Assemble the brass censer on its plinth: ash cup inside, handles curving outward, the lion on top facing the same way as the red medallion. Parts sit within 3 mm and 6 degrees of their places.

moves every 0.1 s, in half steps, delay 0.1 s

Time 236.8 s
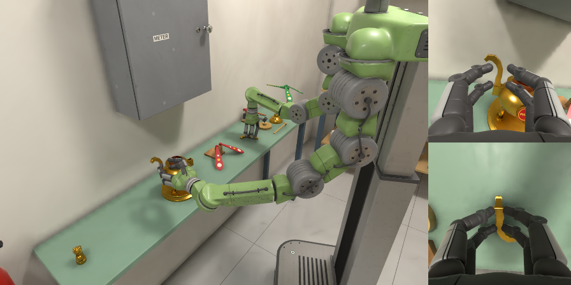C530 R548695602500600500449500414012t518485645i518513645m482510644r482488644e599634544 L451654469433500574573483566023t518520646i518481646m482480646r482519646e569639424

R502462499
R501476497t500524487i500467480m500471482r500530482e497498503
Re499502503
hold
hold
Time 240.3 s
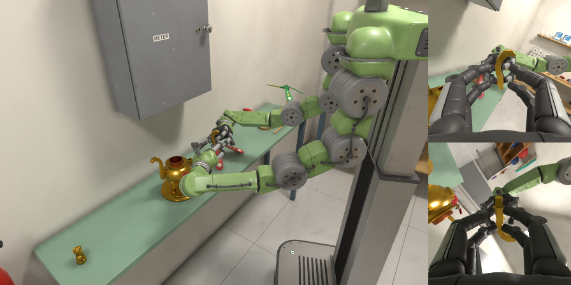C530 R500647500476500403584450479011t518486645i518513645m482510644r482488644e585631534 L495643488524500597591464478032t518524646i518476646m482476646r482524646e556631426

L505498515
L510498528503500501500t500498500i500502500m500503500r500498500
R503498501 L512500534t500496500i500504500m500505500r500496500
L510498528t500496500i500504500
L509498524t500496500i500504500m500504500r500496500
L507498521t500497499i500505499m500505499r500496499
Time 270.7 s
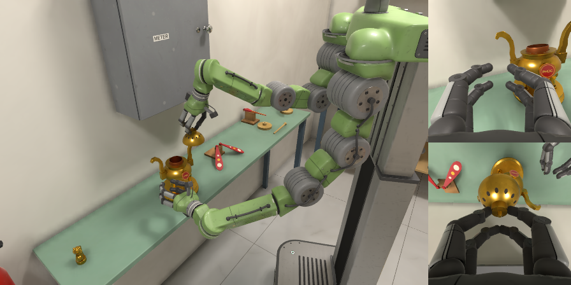C530 R472621487466591524443501418023t518481645i518520646m482505640r482495640e559595498 L452666453433500574573519566024t519520646i518480647m482480646r482520647e567642420

R431558503498468501500
R441572542497472503500
R454576561497478503500
R464570555499482503500
R479550535
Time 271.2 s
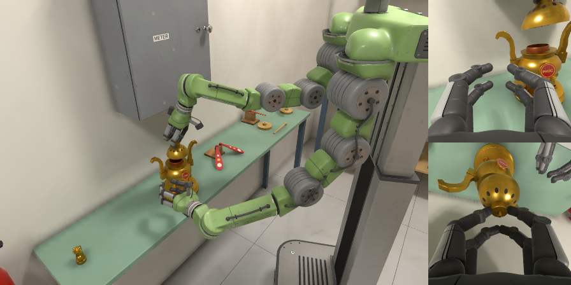C530 R455636487462591514465500406023t518481645i518520646m482505640r482495640e551598500 L452666453433500574573519566024t519520646i518480647m482480646r482520647e567642420

R493528515
R502510506
hold
hold
hold
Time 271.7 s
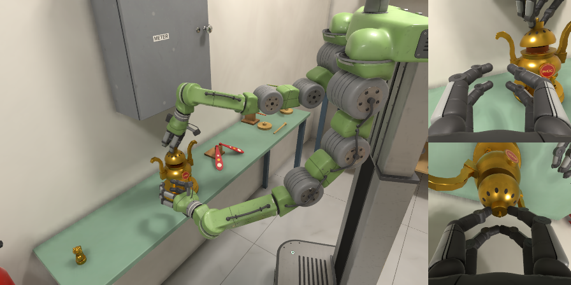C530 R452644491460591513469500405023t518481645i518520646m482505640r482495640e551601503 L452666453433500574573519566024t519520646i518480647m482480646r482520647e567642420

hold
hold
Rt500526488i500462478m500479488
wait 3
R503498503
R506498504
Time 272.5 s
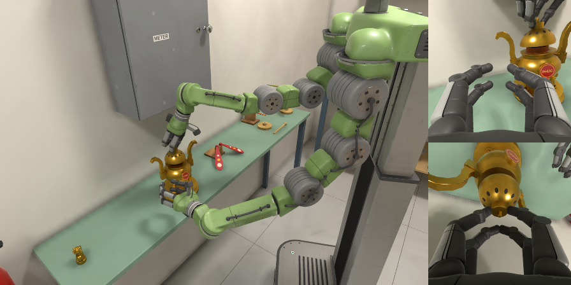C530 R452644491460591513469499405023t518481645i518520646m482504640r482494641e551601503 L452666453433500574573519566024t519520646i518480647m482480646r482520647e567642420

R506496504
hold
hold
hold
R505498502
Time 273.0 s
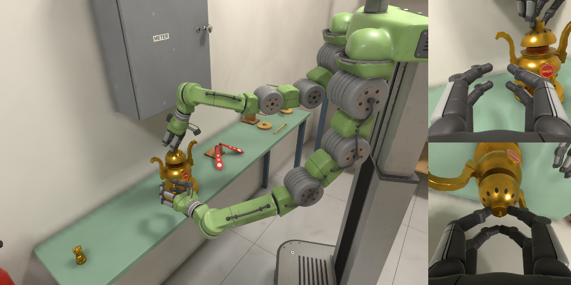C530 R452644492460591512469499405023t518481645i518520646m482504640r482494641e551602503 L452666453433500574573519566024t519520646i518480647m482480646r482520647e567642420

R507502502
R507506502
R505510502501500502500
R503512503
R504512501
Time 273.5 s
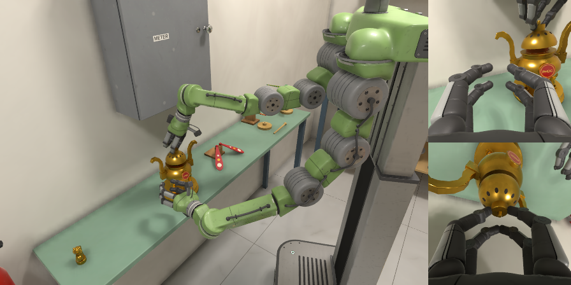C530 R453645492460591513469500405023t518481645i518520646m482504640r482494641e552603504 L452666453433500574573519566024t519520646i518480647m482480646r482520647e567642420

R504506501
R504504501
R503502501
hold
hold
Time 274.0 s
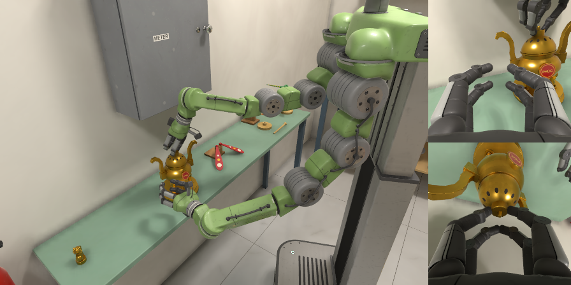C530 R453648492460591513469500405023t518481645i518520646m482504640r482494641e552605504 L452666453433500574573519566024t519520646i518480647m482480646r482520647e567642420

hold
Rt500514496i500479492m500489495r500511495
Rt500499500i500499500m500499500r500501500
Ri500501500m500501500r500499500
Rt500499499i500501499r500499499
Rt500499499i500501499m500501499r500499499
Rt500498500i500502500m500502500r500498500
Rt500494501i500506501m500513503r500488503
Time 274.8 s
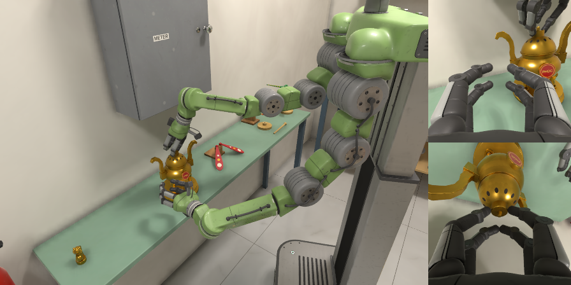C530 R453648492460591513469500405029t518478645i518522646m482507641r482492641e552604504 L452666453433500574573519566024t519520646i518480647m482480646r482520647e567642420

Rm500516504r500486504
Rt500497500i500503500m500515504r500486504
Rm500510503
R506492500t500501500r500495501
R513480500m500503501r500497501
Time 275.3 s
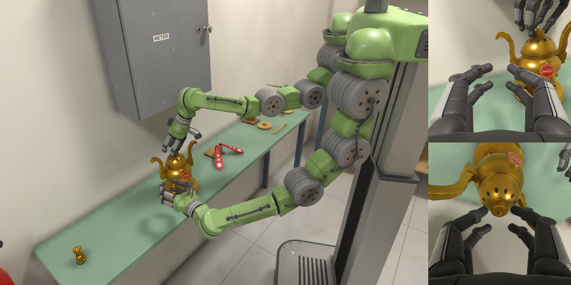C530 R453648492460591513469500405038t518473646i518527646m482524646r482476646e552604504 L453666453433500574573519566024t519520646i518480647m482480646r482520647e567642420

R516466498
R518458496
R518452496m500501500
R518450498
R515460499
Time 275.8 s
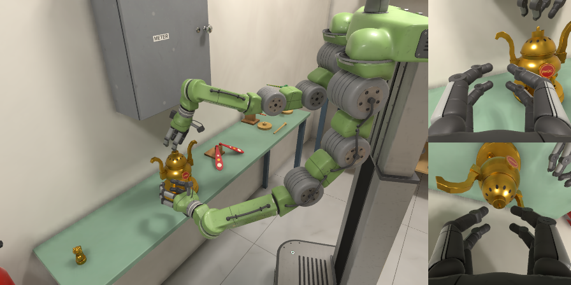C530 R456639491459591513469499405038t518473646i518527646m482526646r482474647e554603503 L453666453433500574573519566024t519520646i518480647m482480646r482520647e567642420

R508478499
hold
hold
hold
R503498503
R506498504501500502500e500508500 L504498501499500498500t500503500i500497500m500497500r500503500
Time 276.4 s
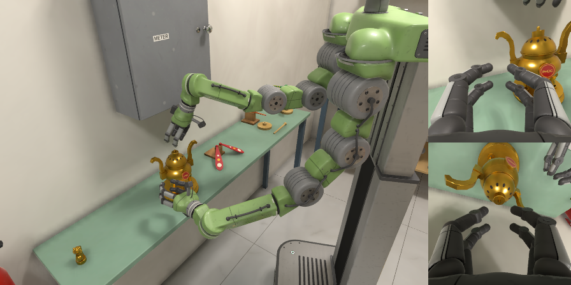C530 R457635491460591513469500405038t518473646i518527646m482527646r482474647e554601503 L452666453433500574573519566024t519520646i518480647m482480646r482520647e567642420

R517496517505506507500e516530503 L509496490491500493500t500509500i500491500m500491500r500509500e506492498
R534494535510514516500 L514496480482498485500
R554488557516524526500 L524494466470498475500
R572488572523530534500 L531496457462498465500
R579484580525534540500 L531490449457496462500
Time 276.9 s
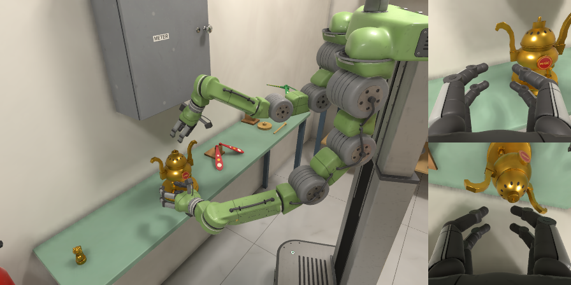C530 R464633499450583525458502409038t518473646i518527646m482527646r482474647e561610504 L456667447434520572575519564041t519529646i518472647m482472647r482528647e571641420

R578488583524534538500 L531494449456496460500
R571496585521524529500 L529496449456496460500
R567510587518512515500 L527498450454496459500
R562526590514496497500 L527496450454496459500
R557540590508480482500 L529496451454496459500
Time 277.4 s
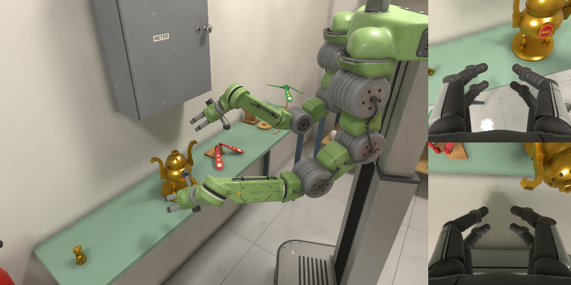C530 R481631519439564548441504420038t518473646i518527646m482527646r482474647e584628510 L463667435444562556578517560042t519529646i518471647m482471647r482529647e572633420

R551546590503468471500 L530496453456498460500
R550550588498464465500 L530498453456498460500
R548552587497462463500 L527498452456498459500
R548552587498464465500 L527500452456498459500
R547546590496470470500 L527500452456498459500
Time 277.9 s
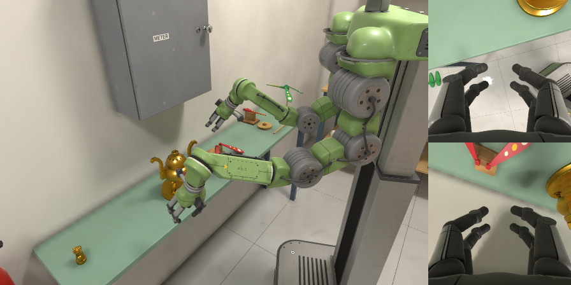C530 R496645543446578532471518406038t518473646i518527646m482527646r482474647e596633521 L471668419474595520581511557042t519529646i518471647m482471647r482529647e564624420

R550540593493480475500 L528502454456498459500
R551528595490492484500 L529502456456498459500
R554520598488504491500 L528502454456498459500
R554514598486512496500 L528502454456498460500
R554512598484516497500 L527502456457498462500
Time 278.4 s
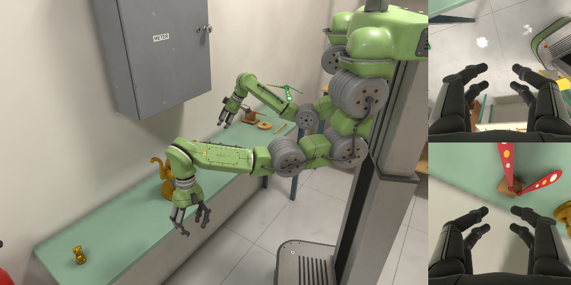C530 R508654567457588519483513402038t518473646i518527646m482527646r482474647e600632528 L479668405509598481582504557042t519529646i518471647m482471647r482529647e552615422

R552512598485516499500 L523502462463498467500
R551510596485516499500 L518502472474500475500
R543508580489512500500e494498532 L512500485486500486500
R533504556491510499500e494500525
R519502529
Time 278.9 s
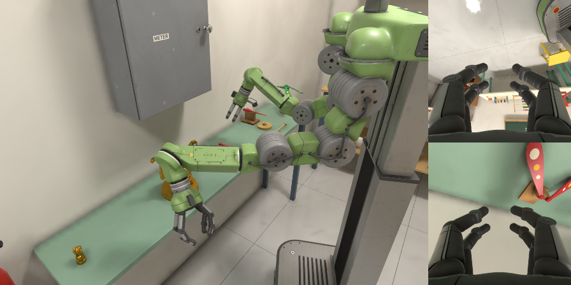C530 R520657590459590513471500404038t518473646i518527646m482527646r482473647e600631536 L484669397530587460581499558042t519529646i518471647m482471647r482529647e543612424

hold
hold
hold
hold
hold
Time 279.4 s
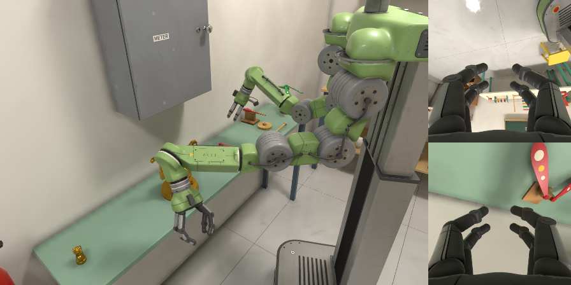C530 R522657592460591512469499405038t518473646i518527646m482527646r482474647e600631538 L484669397530587460581499558042t519529646i518471647m482471647r482529647e543612424

R502500499
R499500498
hold
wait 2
B501502499
B503508495
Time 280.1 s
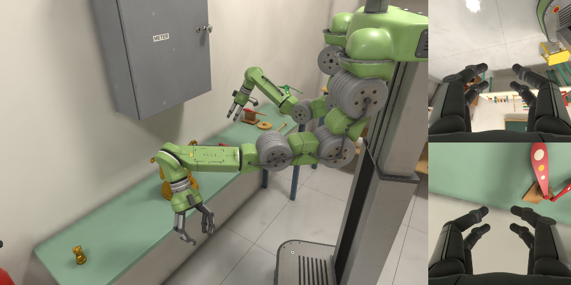C530 R521657592460591512469499405038t518473646i518527646m482527646r482474647e600631538 L484668397530587460581499558042t519529646i518471647m482471647r482529647e543612424

B507518489
L499502496 B512528482
B516537476
B520544471
L499502496500500500500 B523551467
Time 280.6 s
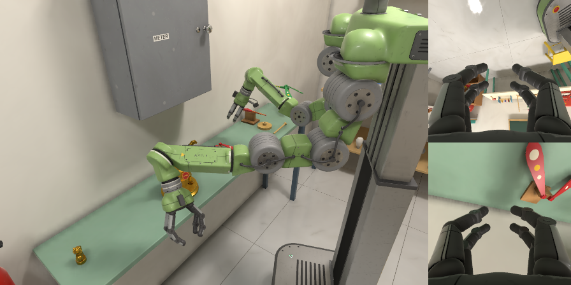C530 R521658589460591514465499406038t518473646i518527646m482527646r482474647e596631530 L474668396527587458584500554042t519529646i518471647m482471647r482529647e534612419

B526556463
B528561460
B529563458
B530565458
B530566457
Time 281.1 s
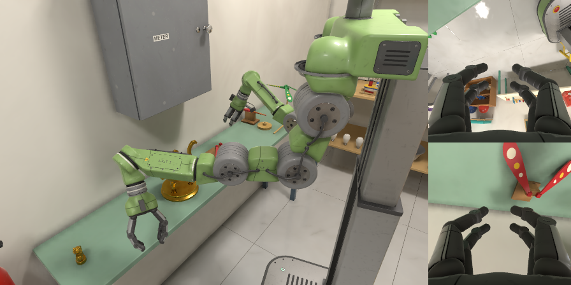C530 R517658577463591519453499412038t518473646i518527646m482527646r482474647e584631509 L445668392522586455591500542042t519529646i518471647m482471647r482529647e507612408

B530565458
B529562459
B527558462
B524553465
B521546469
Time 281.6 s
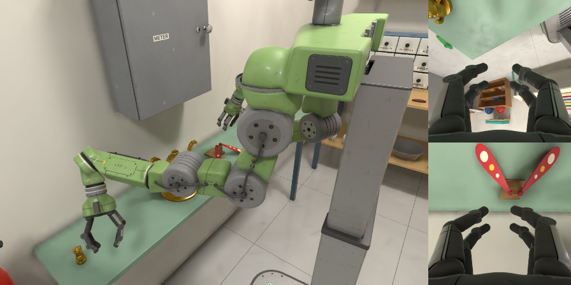C530 R510657564466591525440500420038t518473646i518527646m482527646r482474647e567631488 L412669392515587452596499529042t519529646i518471647m482471647r482529647e476612399

B517539474
B514531480
B509522486
B505512492
hold
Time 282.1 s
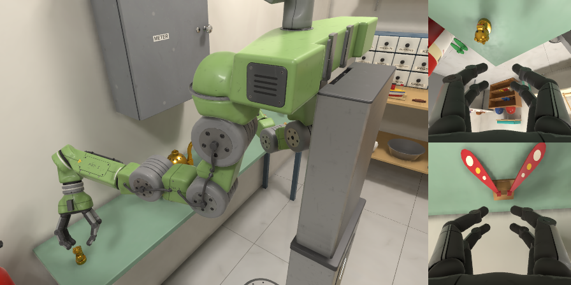C530 R505657558468591528434500425038t518473646i518527646m482527646r482474647e556631477 L393669395511587451598499520042t519529646i518471647m482471647r482529647e458612396

hold
hold
hold
hold
hold
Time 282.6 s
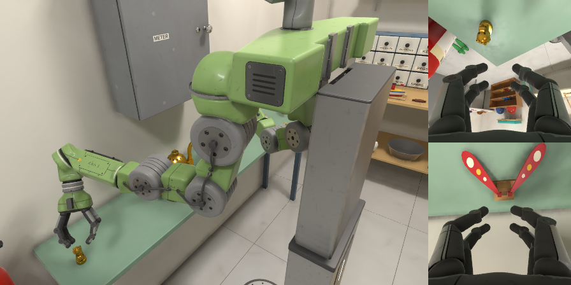C530 R506657558468591528433499426038t518473646i518527646m482527646r482474647e556631476 L393668395510586451598500520042t519529646i518471647m482471647r482529647e457612396

hold
hold
hold
L467526516
L438552528
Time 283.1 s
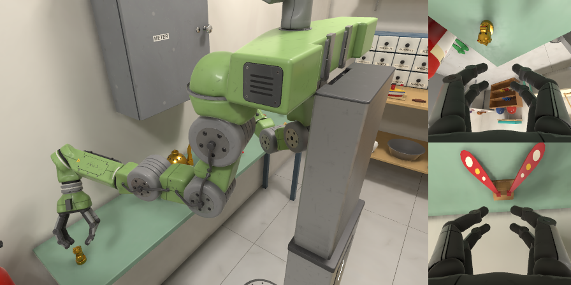C530 R506657558468591528433499425038t518473646i518527646m482527646r482474647e555631476 L392669395510586451598500520042t519529646i518471647m482471647r482529647e457612396

L447542523
L478516510
L498500501501502504500
hold
hold
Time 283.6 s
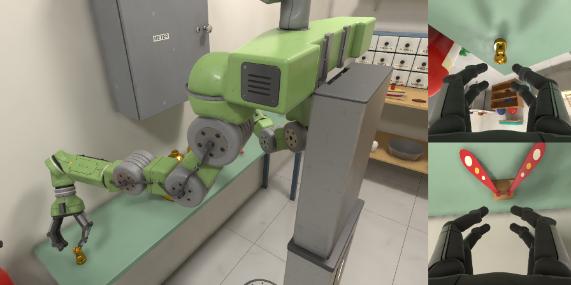C530 R505658558469591528433500425038t518473646i518527646m482527646r482474647e555631476 L383676399510586451598499520042t519529646i518471647m482471647r482529647e447610400

hold
hold
hold
hold
hold
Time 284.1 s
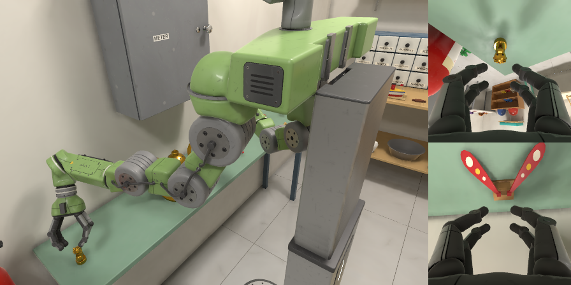C530 R506658558468591528433499426038t518473646i518527646m482527646r482474647e555631476 L383676399510587451598500519042t519529646i518471647m482471647r482529647e448611400

hold
L503498497
L503498497
hold
hold
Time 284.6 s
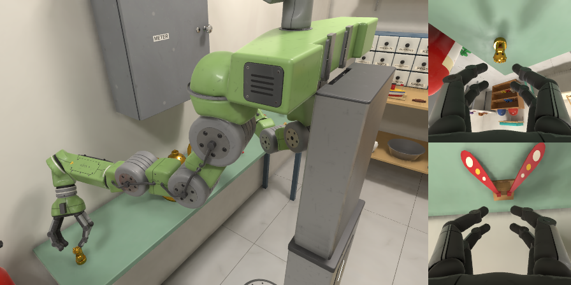C530 R506657558468591528433499426038t518473646i518527646m482527646r482474647e556631476 L383676399509587451598500519042t519529646i518471647m482471647r482529647e448611400

hold
L504518499
L503538497500502500500t500498500i500503500m500503500r500497500
L502542495t500496500i500505500m500505500r500495500
L501532496500502500500t500496500i500506500r500495500
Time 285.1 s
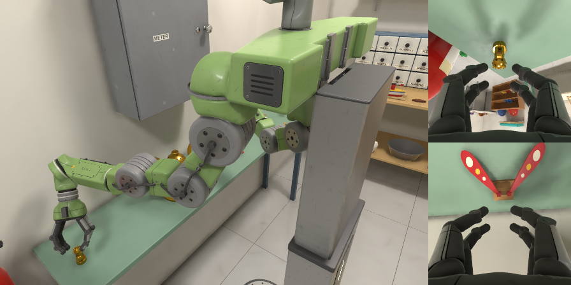C530 R506657558468591528433499426038t518473646i518527646m482527646r482474647e556631476 L384681399509586451598500519039t519528646i518472647m482472647r482527647e448612400

L502526495t500496500i500505500m500505500r500495500
L504522494t500496500i500504500m500504500r500496500
Lt500499500i500503499r500497499
L503502497t500495498i500510497m500509497r500491497
L502498499t500499500i500502499m500502499r500498499
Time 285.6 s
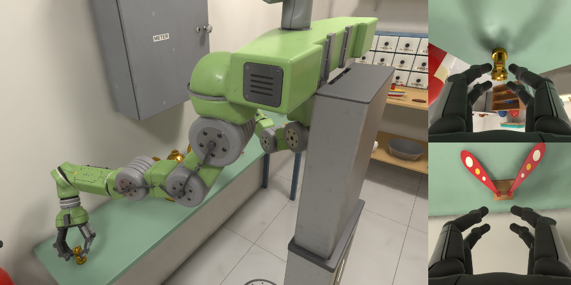C530 R506657558468591528433499426038t518473646i518527646m482527646r482474647e556631476 L384686398509586451598500518027t519523646i518479646m482479646r482521646e447615400

Lt500496499i500506498m500506498r500494498
Lt500492498i500511496m500510497r500490497
Lt500488496i500517494m500516494r500484494
hold
L502496499t500490497i500514495m500509497r500491497
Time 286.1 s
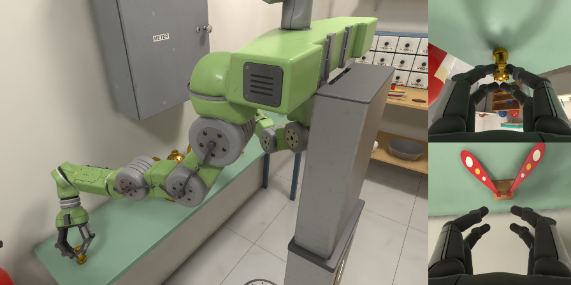C530 R506657558468591528433499426038t518473646i518527646m482527646r482474647e556631476 L384687398509586451598500518012t519516644i518489644m482493641r482507641e448615400

L502488499t500489497m500507498r500493498
L502478499m500508498r500492498
L502474499t500488496i500515494
L504474499i500517493m500509496r500491496
L504482499
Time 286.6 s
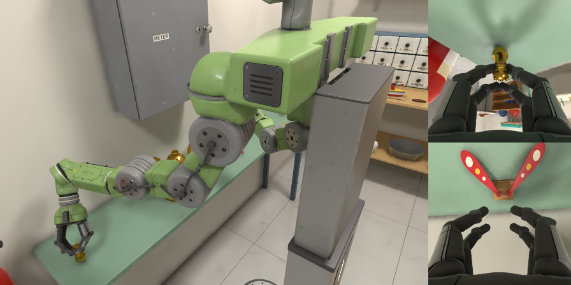C530 R506657558468591528433499426038t518473646i518527646m482527646r482474647e556631476 L384683398509586451598500518011t519515645i518488645m482494643r482506642e448614399

hold
hold
hold
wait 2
L516490509500510500500
L533482522500522500500
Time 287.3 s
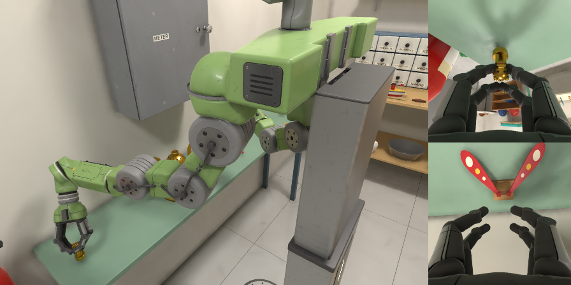C530 R506657558468591528433499426038t518473646i518527646m482527646r482474647e556631476 L384682398509586451598500518011t519515646i518488645m482494643r482506642e448613399

L556472537500536500500
L572464547500544500500e590538496
L579460550500550500500
L578460551500550500500
L576462552499550498500
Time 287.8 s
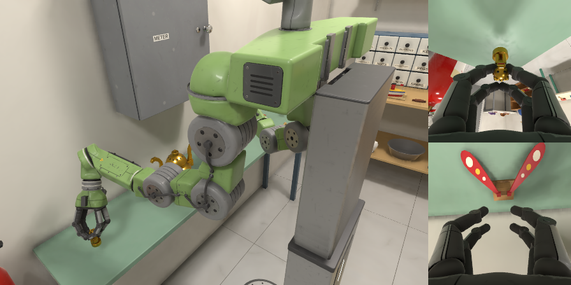C530 R506657558469591528433499426038t518473646i518527646m482527646r482474647e556631476 L395676406495587450600500491011t519515646i518488645m482494643r482506642e468621398

L575464550499550498500
L575464550499550498500
L576462552499550498500
L574462554499550498500
L571462556499550498500
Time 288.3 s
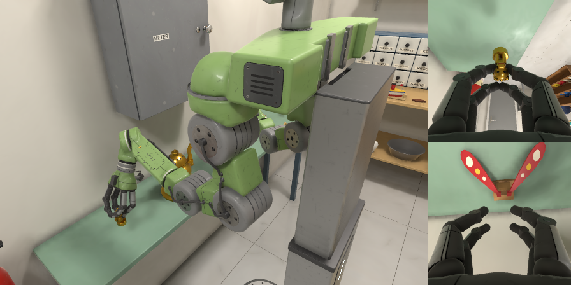C530 R506658558468591528433499426038t518473646i518527646m482527646r482474647e555631476 L416665421471586459583501444011t519515646i518488645m482494643r482506642e487624393

Re498498501 L566462559499550498500e533506490
L561462563499550498500
L556462567499550498500
L554462568499550498500
L554462568502550499500
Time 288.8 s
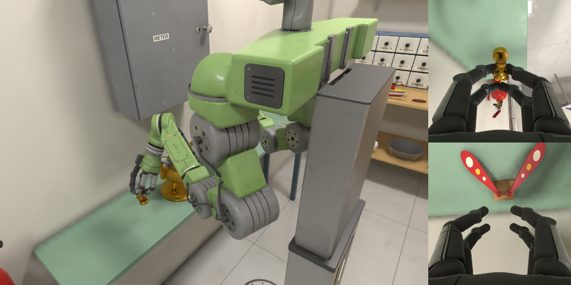C530 R506658558468591528433499426038t518473646i518527646m482527646r482474647e555631476 L432655438456586474550500414011t519515646i518488645m482494643r482506642e496625391

L556462567502550499500
L556460567500550500500
L554460568499550498500
L552460569501550497500
L554460568502550499500
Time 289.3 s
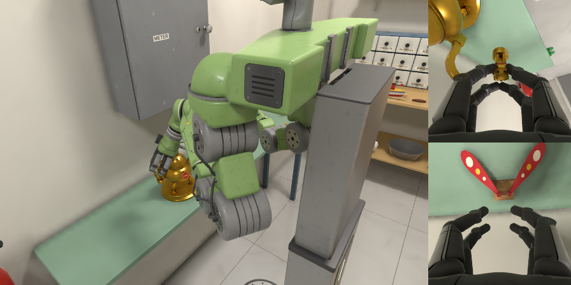C530 R506657558468591528433499426038t518473646i518527646m482527646r482474647e555631476 L445645456450586496508499400011t519515646i518488645m482494643r482506642e499624393

Re500498500 L553460566500552500500e506500528
L551460565500550500500
L547460566502550499500
L539464567502550499500
L517470566500552500500
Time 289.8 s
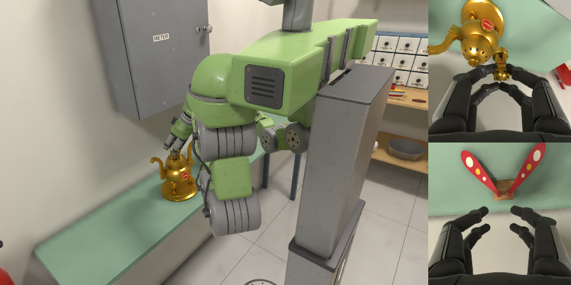C530 R506658558468591528433499426038t518473646i518527646m482527646r482474647e555631476 L458635475453586518464499407011t519515646i518488645m482494643r482506642e500623400

L493476564500550500500
L466486561502548499500
L453498553502542499500
L465508532502526499500
L486512509
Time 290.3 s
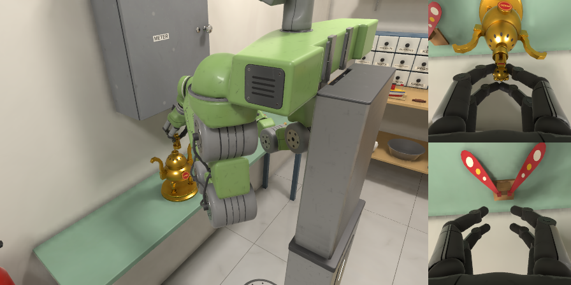C530 R506658558468591528433499426038t518473646i518527646m482527646r482474647e555631476 L456631492465587535428499431011t519515646i518488645m482494643r482506642e495621410

L499510496
hold
hold
hold
hold
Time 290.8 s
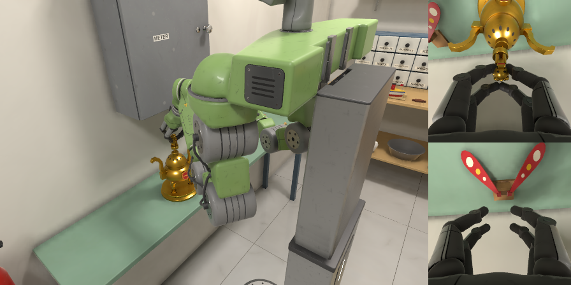C530 R506657558468591528433499426038t518473646i518527646m482527646r482474647e556631476 L454633494466586537425500434011t519515646i518489645m482494643r482506642e494622410

hold
hold
hold
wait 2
L499500496
hold
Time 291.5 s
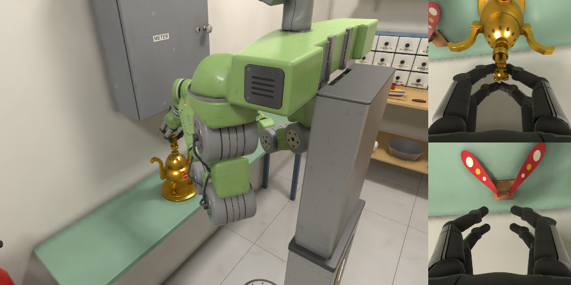C530 R506658558468591528433499426038t518473646i518527646m482527646r482474647e556631476 L454633494466586537425500434011t519515646i518489645m482494643r482506642e494623410

hold
hold
Re501490497 L503498490500504500500e500492489
L504500486500506500500e501496485
L502504489e500502487
